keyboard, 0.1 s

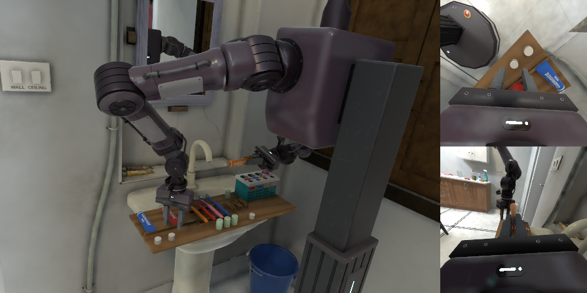R 148 388 1038, -83 0 -56, -54 -24 80, 8. L -90 553 832, 0 100 0, -96 0 27, 36. Base. Camera 623, 4 31 95, 99 -11 0

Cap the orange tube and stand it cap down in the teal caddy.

R> x1 L> f3
